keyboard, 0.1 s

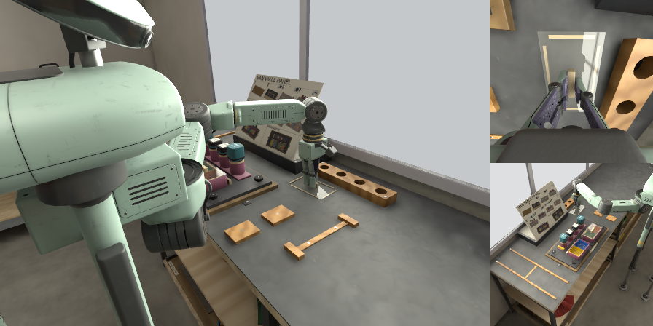R 194 486 879, 0 100 0, 79 0 61, 11. Base. Camera 514, -3 42 91, 100 7 0

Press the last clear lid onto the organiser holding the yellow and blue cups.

> x11
